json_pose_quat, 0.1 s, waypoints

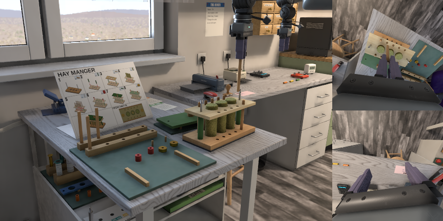R 254 -299 1042, 0 0 -100, 0 100 0, 94. L 200 534 1093, -1 0 -100, 2 100 0, 11. Base. Camera -253 1688 1253, 55 -78 -30, -82 -57 0
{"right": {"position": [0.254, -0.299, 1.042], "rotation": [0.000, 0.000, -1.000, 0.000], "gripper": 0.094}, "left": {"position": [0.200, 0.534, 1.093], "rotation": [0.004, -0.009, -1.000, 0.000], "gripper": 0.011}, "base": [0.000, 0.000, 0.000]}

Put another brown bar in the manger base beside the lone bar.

{"left": {"position": [0.199, 0.533, 1.072], "rotation": [0.003, -0.007, -1.000, -0.001], "gripper": 0.000}}
